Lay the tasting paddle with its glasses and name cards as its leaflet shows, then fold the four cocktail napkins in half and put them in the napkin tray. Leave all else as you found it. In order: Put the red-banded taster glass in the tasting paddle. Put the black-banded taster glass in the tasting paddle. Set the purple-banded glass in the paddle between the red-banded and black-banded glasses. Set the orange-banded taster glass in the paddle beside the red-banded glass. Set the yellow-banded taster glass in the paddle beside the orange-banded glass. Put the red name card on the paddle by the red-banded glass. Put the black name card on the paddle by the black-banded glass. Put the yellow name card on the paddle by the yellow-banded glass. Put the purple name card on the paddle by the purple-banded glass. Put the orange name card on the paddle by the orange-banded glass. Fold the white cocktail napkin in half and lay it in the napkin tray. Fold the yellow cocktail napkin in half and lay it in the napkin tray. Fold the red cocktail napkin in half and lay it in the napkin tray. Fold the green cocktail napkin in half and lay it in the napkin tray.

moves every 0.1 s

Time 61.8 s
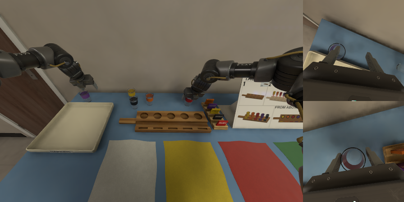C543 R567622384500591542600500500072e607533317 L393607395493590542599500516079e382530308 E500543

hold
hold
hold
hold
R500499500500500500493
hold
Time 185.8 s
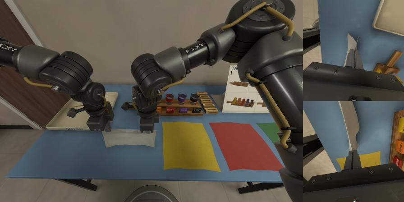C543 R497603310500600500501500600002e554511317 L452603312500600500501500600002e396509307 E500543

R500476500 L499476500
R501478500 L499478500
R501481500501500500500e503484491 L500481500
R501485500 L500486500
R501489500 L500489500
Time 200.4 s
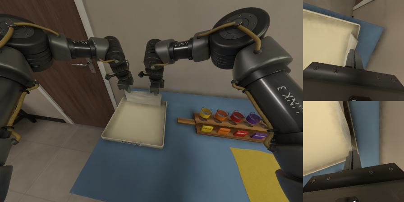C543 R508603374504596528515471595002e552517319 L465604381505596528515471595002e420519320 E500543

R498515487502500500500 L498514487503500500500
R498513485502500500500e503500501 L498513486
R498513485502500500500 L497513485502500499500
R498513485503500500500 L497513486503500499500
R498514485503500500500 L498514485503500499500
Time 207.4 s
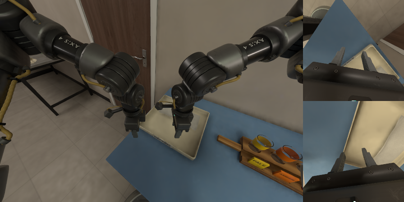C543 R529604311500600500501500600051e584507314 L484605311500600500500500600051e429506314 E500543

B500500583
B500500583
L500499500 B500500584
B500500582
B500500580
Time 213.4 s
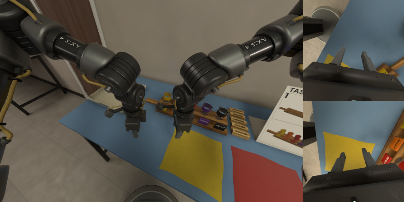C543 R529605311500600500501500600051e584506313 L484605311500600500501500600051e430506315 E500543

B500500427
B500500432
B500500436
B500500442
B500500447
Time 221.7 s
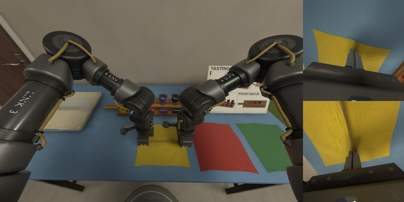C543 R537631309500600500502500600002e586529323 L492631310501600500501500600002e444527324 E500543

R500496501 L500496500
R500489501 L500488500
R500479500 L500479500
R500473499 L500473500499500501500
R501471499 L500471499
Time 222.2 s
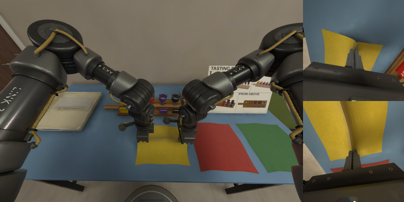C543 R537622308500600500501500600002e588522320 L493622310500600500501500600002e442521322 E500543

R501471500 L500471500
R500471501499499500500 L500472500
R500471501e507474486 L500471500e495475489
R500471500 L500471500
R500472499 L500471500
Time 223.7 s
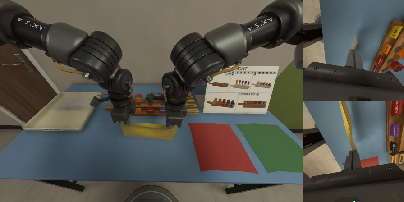C543 R518594309500600500507500600002e577499310 L474594313500600500507500600002e418500309 E500543

R472497501500503500500 L472497504500503500500
R471497501500502500500 L471497504500503500500
R470496501500502500500 L471496504500503500500
R471496500500503500500 L472496504
R475497500 L475497504500502501500
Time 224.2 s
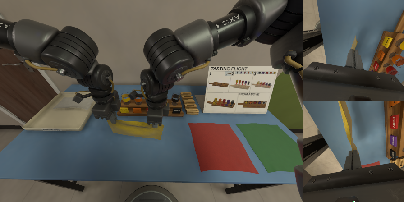C543 R503592310500600499512501599002e563499311 L459592315500600500512500599002e403501305 E500543

R478497501501502501500e480498497 L478497504500502501500e481499489
R483498501501502501500e484497496 L483498503500502500500e485498490
R487498500 L488498502e488500493
L493499501
R498500500
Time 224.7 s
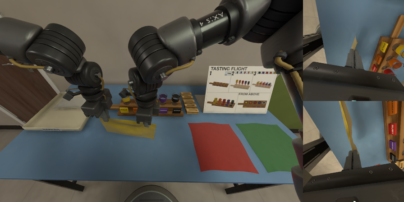C543 R497591310500600500514500599002e556498309 L452591316500600499514501599002e396501301 E500543

hold
hold
hold
hold
hold
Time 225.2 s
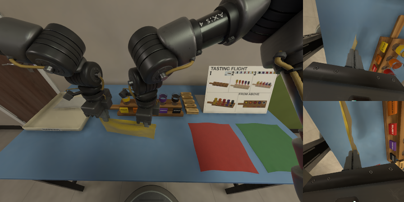C543 R497591310499600500514500599002e556498309 L452591316500600500514500599002e396501301 E500543

hold
hold
B500500505
B500500513
B500500521
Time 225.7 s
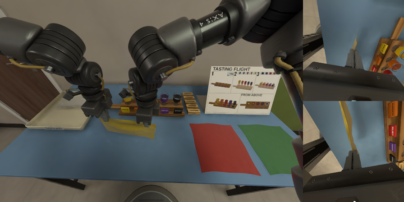C543 R496591310499600500514500599002e556498309 L452591316500600499514501599002e396501301 E500543

L499500499 B500500529
L499500499 B500500536
R499500500 B500500544
B500500550
B500500556
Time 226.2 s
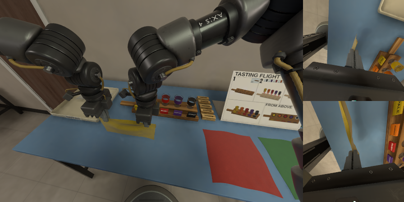C543 R496591310499600500514500599002e557498308 L452591316500600499514501599002e397501303 E500543

L499500499 B500500563
B500500569
R499499499 B500500572
L499499500 B500500576
B500500579
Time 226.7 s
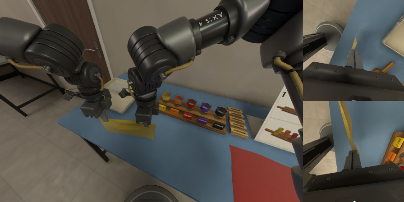C543 R496591310499600500514500599002e555498309 L452591316500600499514501599002e395501300 E500543

B500500582
L500500499 B500500584
B500500585
B500500584
B500500583
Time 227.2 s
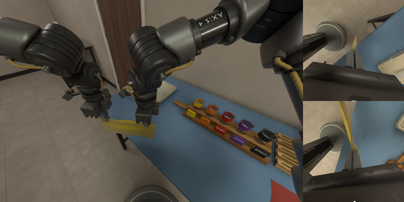C543 R496591310499600500514500599002e558498307 L452591316500600499514500599002e398501303 E500543

B500500582
B500500582
B500500578
B500500574
B500500570
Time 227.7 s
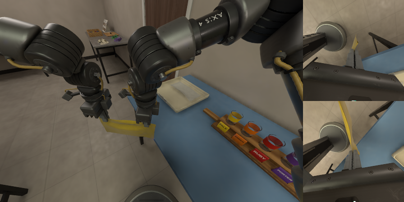C543 R496591310500600500514500599002e558498308 L452591316500600500514500599002e398501303 E500543

B500500565
B500500560
B500500553
L501500500 B500500547
R501500500 B500500540
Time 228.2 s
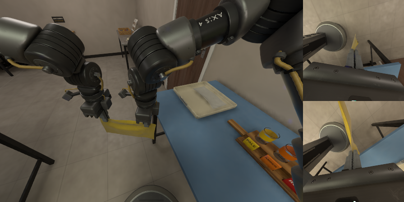C543 R496591310500600500514500599002e557498308 L452591316500600500514500599002e397501302 E500543

B500500533
B500500525
R501500500 B500500517
R502500500 L502500501 B500500509
B502500503
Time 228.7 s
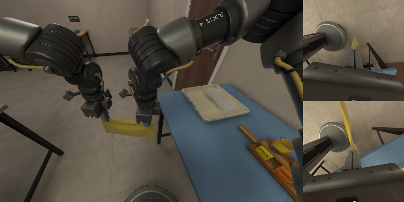C543 R497591310500600500514500599002e556498309 L452591316500600500514500599002e396501301 E500543

B509500500
B518500499
B528500499
L499501503 B537500500
R500501502499500500500 B545500500
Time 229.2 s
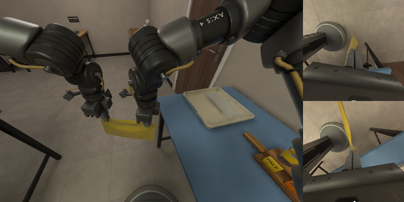C543 R497591310499600500514500599002e556498307 L452591316500600500514500599002e396501299 E500543

B552500500
B559500500
B564500500
B567500500
B569500500
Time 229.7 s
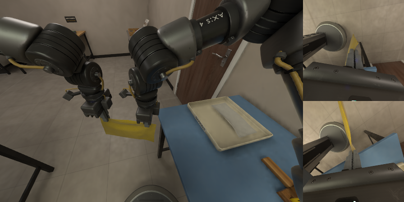C543 R497591310499600500514501599002e556498305 L452591316500600499514501599002e396501296 E500543

B571500500
B569500500
B568500500
B565500500
B561500500
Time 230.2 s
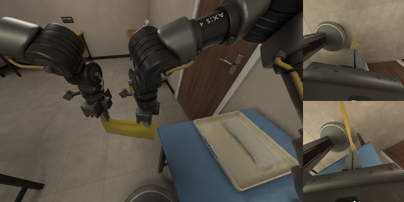C543 R497591310499600499514501599002e556498306 L452591316500600499514501599002e396501297 E500543

B555500500
B548500500
B540500500
B530500500
B521500500
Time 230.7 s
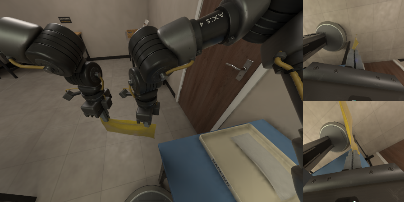C543 R497591310499600499514501599002e556498307 L452591316500600499514501599002e396501299 E500543

B511500500
R500499498 B503500498
B500500493
B500500484
B500500475
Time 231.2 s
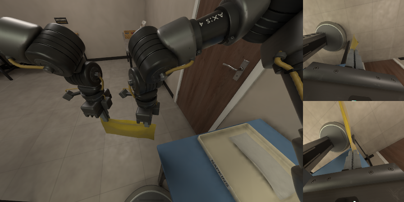C543 R497591310500600500514500599002e555498310 L452591316500600500514500599002e395501300 E500543

L502501502 B499500466
L502500501 B499500458
B500500451
R501499499 B500500445
B500500438
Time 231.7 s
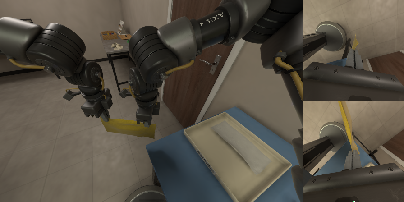C543 R497591310499600500514500599002e554498311 L452591316500600500514500599002e394501298 E500543

L501500501500501500500 B500500433
R501500500 B500500427
B500500423
B500500421
B500500417
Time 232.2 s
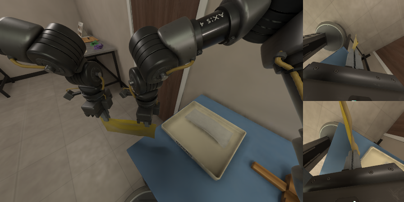C543 R497591310499600500514501599002e553498311 L453591317500600499515501599002e393501297 E500543

B500500416
B500500416
B500500417
B500500417
B500500420
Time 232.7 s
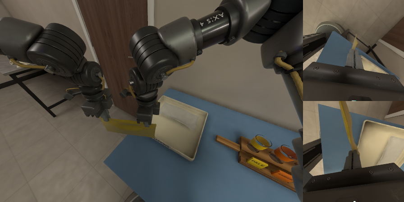C543 R497591310499600500514501599002e553498311 L453591317500600499515501599002e393501297 E500543

B500500423
B500500427
B500500432
B500500439
B500500445
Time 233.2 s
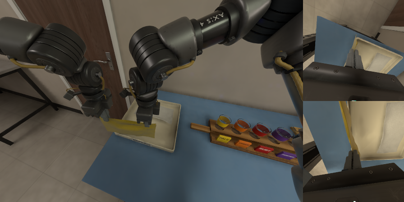C543 R497591310499600500514501599002e556498309 L453591317500600499515501599002e396501301 E500543

L499500499 B500500451
B500500459
B500500467
B500500475
B500500484
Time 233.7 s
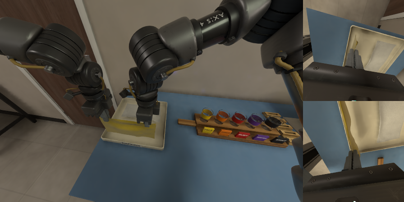C543 R497591310499600500514500599002e555498310 L452591316500600500515500599002e395501300 E500543

R499500500 L498500499 B500500493
hold
hold
L500500500
hold
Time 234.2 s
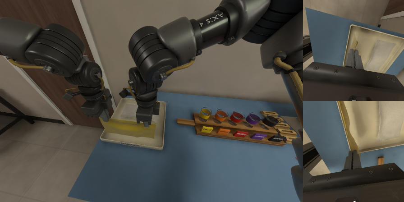C543 R497591310499600500514500599002e556498309 L452591316500600500515500599002e396501301 E500543

hold
hold
hold
hold
hold
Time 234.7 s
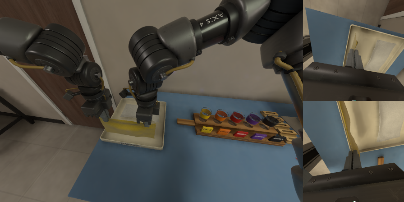C543 R497591310499600500514500599002e556498309 L452591316500600500515500599002e396501301 E500543

hold
hold
hold
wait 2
R501504499499500500500 L501504499499500500500
R502509498497501500500 L502508499497500501500
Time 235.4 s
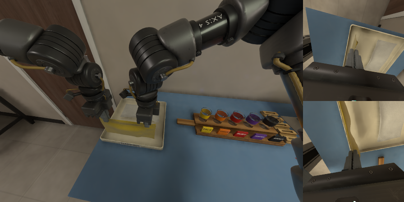C543 R497592310499600499514501599002e556499310 L452592316500600499515501599002e396501301 E500543

R502514498495501500500 L503514499495500501500
R502517499493501501500 L503517499493500501500
R502518500492501501500 L502518499492500501500
R501518501492500501500 L501518501492500501500
R501516503492500501500 L501517503492500501500
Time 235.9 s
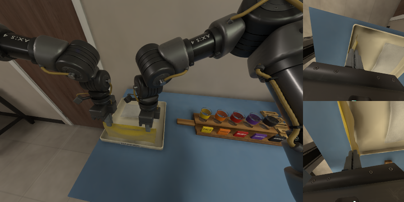C543 R498601310498599486515514598002e557507315 L453601316498599486514515598002e399508307 E500543

R501515506492500502500 L501515506492501501500
R502514509493500502500 L502514510493500501500
R502514511494500501500 L502513512494500501500
R502512512494500501500 L502512512495500501500
R502512512494500501500 L502512512495500501500
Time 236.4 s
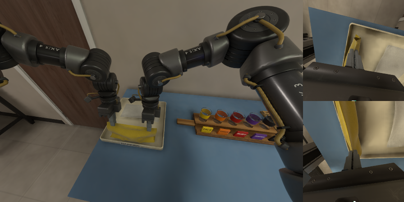C543 R498608315496596474514527595002e559516320 L454608321496596474514526595002e405514314 E500543

R502512513495500501500 L502512512495500501500
R502513513496500500500 L502512512496500501500
R502512513497500500500 L502513513496500501500
R501512512497500500500 L502512513496500500500e515508508
R502512512496500501500 L502512513497500500500
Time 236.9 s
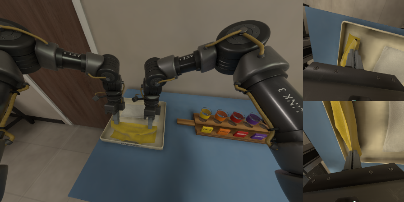C543 R499615321495594467514534593002e558522322 L455614328495594466514534593002e412520318 E500543

R502512513496500501500 L502512513497500501500
R503512513496500501500 L502513513497500501500
R502512513497500501500 L502513512496500501500
R502512513497500500500 L502512512496500500500
R502512513497500500500 L502512512497500500500
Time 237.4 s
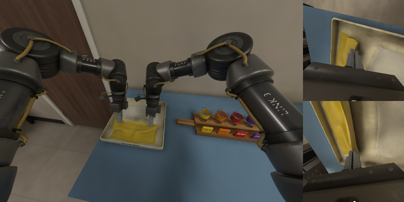C543 R500621328494592460513540591002e555528324 L456621335494591460514541590002e420525322 E500543

R502512513496500500500 L502511513497500501500
R502511513496500501500 L502511514497500501500
R502510512497500501500 L502510513497500501500
R502508510498501501500 L502509511497500501500
R501507508498500500500 L502507508
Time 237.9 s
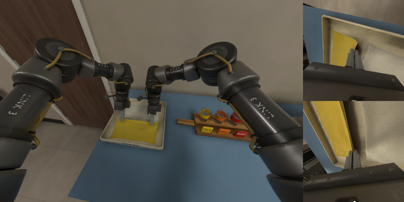C543 R501626334493589455513545588002e551534325 L457626341493589455513546588002e431531325 E500543

R501505506498500500500 L501504506499500500500
L500502503499500500500
hold
R500500500
hold
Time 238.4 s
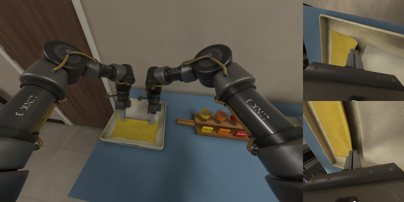C543 R502627336493588454513547587002e549535325 L458627342493588454513547587002e434533326 E500543

hold
hold
R500500500500500500516 L500500500500500500516
hold
hold
hold
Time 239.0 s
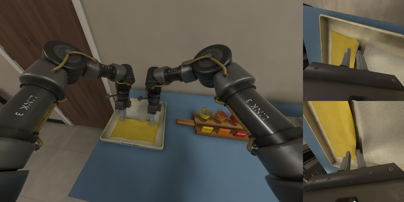C543 R502627336493588454513547587018e549535325 L458627342493588454513547587018e434533326 E500543

hold
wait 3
R501492504 L501492504
R501483508 L501482508
R502474510 L502473511
R503470509501500500505 L503469509502500500505
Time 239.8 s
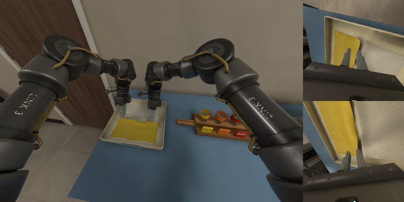C543 R502620339493588454513547587018e548531324 L458619346493589454513546588018e437529325 E500543

R504470504507500499500 L504469503508500499500
R505473497513500498510 L505472495514500498506
R505474490516500497500 L505473489517500497500e454468484
R506475487516500497504 L507475486517500497504
R510479485515499498500 L512480482514499497500
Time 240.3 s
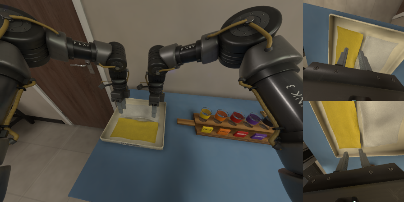C543 R505606336497597476515524596032e557516320 L461605342497597478514522596033e422515319 E500543

R515485484512498499504 L518487479510498498504
R522492481508497499500 L523493475508497499500
R528497478506496499505 L526498472506496500505
R530499476505496499500 L528500470505496499500
R531500475505496500504e529489491 L529500470504496499504
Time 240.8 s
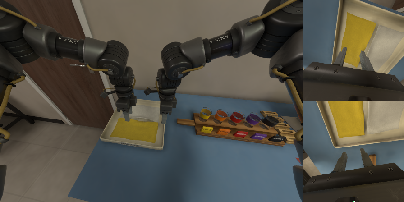C543 R518603325499600491509510599045e572508316 L474603328499600491508509599046e418511316 E500543

R530500475505495500500 L528500470504496499500
R530500476504495499503 L527500470504496500503
R527500478504496499500 L525500473504496500500e523494500
R524500481503497499500 L522500477503497500500e522493499
R519500484503497500500 L517500481503497499500
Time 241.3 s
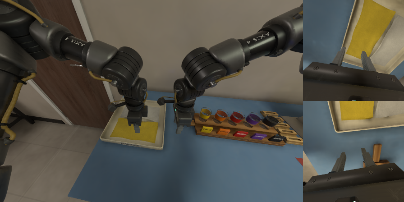C543 R532603314500600498502502600048e585503311 L487603314500600498502502600049e429509317 E500543

R513499489502498500500 L512500486
R507500494 L507500493
R502500498500500499503 L502500498500500500500
hold
hold
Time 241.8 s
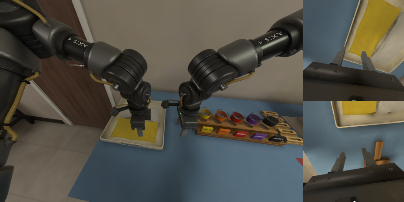C543 R534603312500600500500500600051e588502310 L489603312500600500501500600049e433508316 E500543

hold
hold
hold
B500500502
B500500507
B500500515
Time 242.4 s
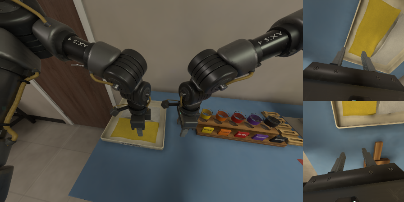C543 R534603312500600500500500600051e588502309 L489603312500600500501500600049e433508317 E500543

B500500524
B500500532
B500500540
R499500500 B500500547
L499500499 B500500555
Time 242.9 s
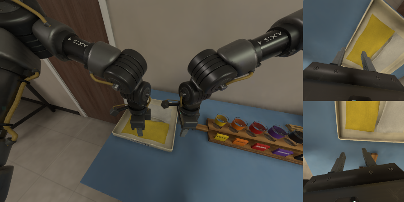C543 R534603312500600500500500600051e590502308 L489603312500600500501500600049e434508318 E500543

R499500500500499500500 B500500560
B500500566
B500500570
L500499500500499500500 B500500575
R499499500 B500500579
